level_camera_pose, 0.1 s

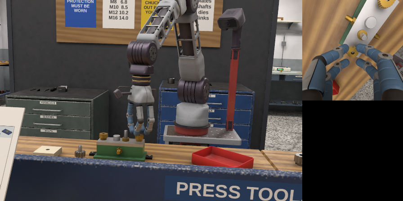R -29 266 986, -1 100 0, -45 0 89, 13, tips 18 -15 147, 18 15 147, -18 15 147, -18 -15 147. Camera 363, 1 17 99, 100 -3 0
R493567496499600500455500589013t500500500i500500500m500500500r500500500

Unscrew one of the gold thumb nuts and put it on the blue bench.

R493567496499600499499501600014
